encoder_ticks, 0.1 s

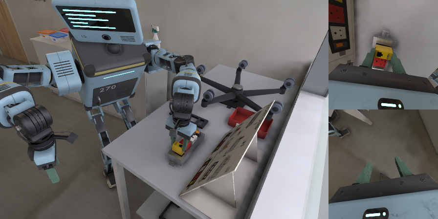R joints -16 127 48 88 112 -83 125, 556 -400 120, 0 -1 -100, 98 -18 0, 65. L joints 135 3 -101 49 -75 89 -25, 651 44 80, -1 -1 -100, -94 -34 1, 44. Torso joints 279. Base. Camera 1112 -351 681, -67 46 -58, 55 83 2
1867,3493,2596,3050,3328,1108,3474,65,3584,2084,897,2608,1196,3060,1758,44,279,0,0,2048

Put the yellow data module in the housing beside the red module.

1867,3493,2596,3050,3328,1108,3474,65,3577,2086,895,2612,1192,3052,1760,34,279,0,0,2048
